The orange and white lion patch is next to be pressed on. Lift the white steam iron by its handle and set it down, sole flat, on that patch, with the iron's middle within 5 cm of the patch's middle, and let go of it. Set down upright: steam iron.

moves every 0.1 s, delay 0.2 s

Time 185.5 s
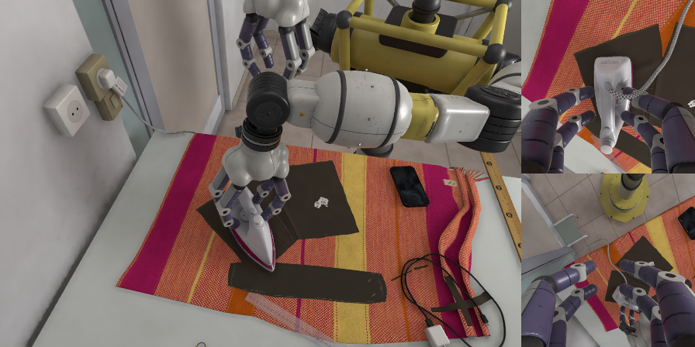C550 R509631449500600500579500439050t529462734i529538735m471538735r471462735e459565555 L492687375485598491590518540059t529543735i529458735m471457734r471542735e621620390

L502490501
L503480502
L504471503
L505465503e502481508
L506461503e502478510
L507458504e501480510
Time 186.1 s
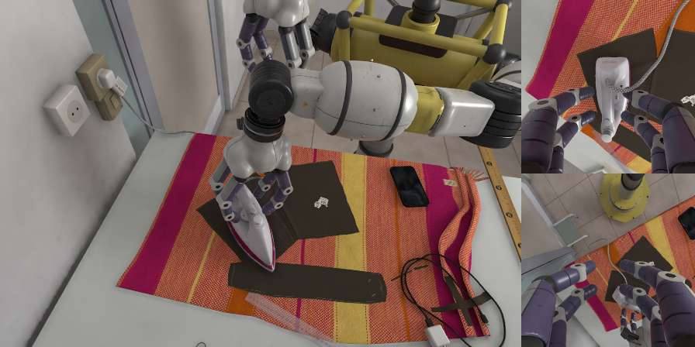C550 R509631449500600500579500439050t529462734i529538735m471538735r471462735e459565555 L493677376484598491590518539060t529543735i529457735m471457734r471542735e622614392

L507461504e500482511
L505466504e499483512
L504472503
L503480502
L501491500
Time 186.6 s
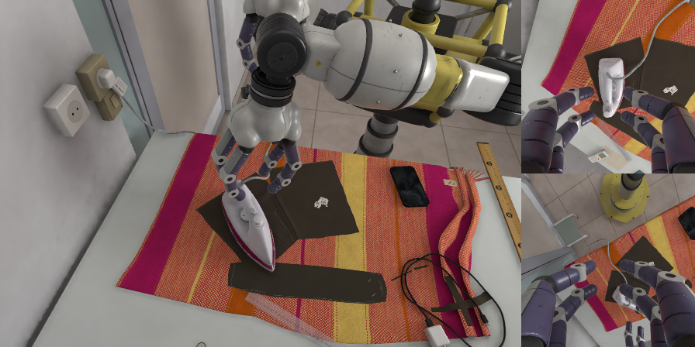C550 R509631449500600500579500439050t529462734i529538735m471538735r471462735e459565555 L497655379484598491590518539060t529543735i529457735m471457734r471542735e623604397

L500498500
hold
hold
hold
hold
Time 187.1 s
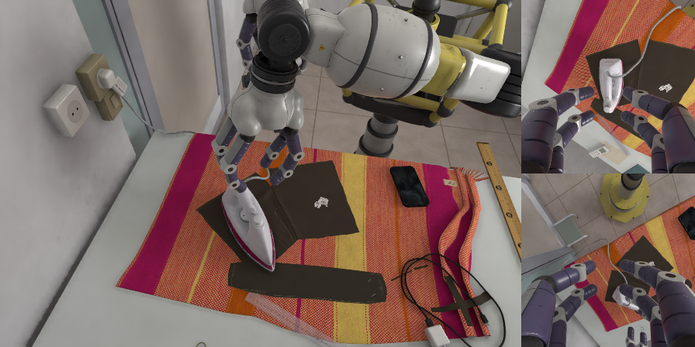C550 R509631449500600500579500439050t529462734i529538735m471538735r471462735e459565555 L497652379485598491590518539060t529543735i529457735m471457734r471542735e622603398

hold
hold
hold
hold
hold
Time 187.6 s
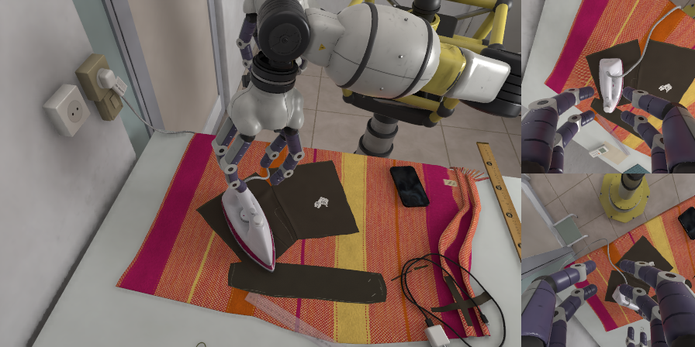C550 R509631449500600500579500439050t529462734i529538735m471538735r471462735e459565555 L497652379485598491590518539060t529543735i529457735m471457734r471542735e622603398

hold
hold
hold
hold
hold
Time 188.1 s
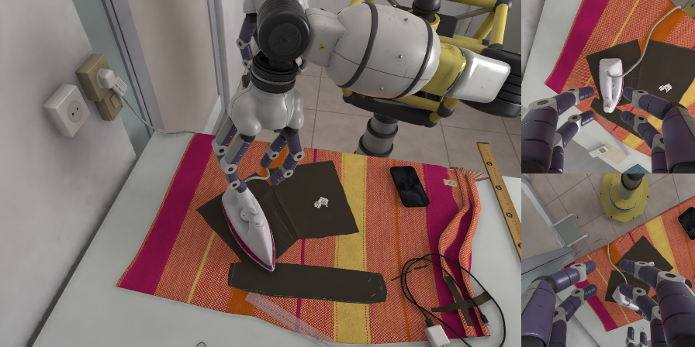C550 R509631449500600500579500439050t529462734i529538735m471538735r471462735e459565555 L497652379485598491590518539060t529543735i529457735m471457734r471542735e622603398

done
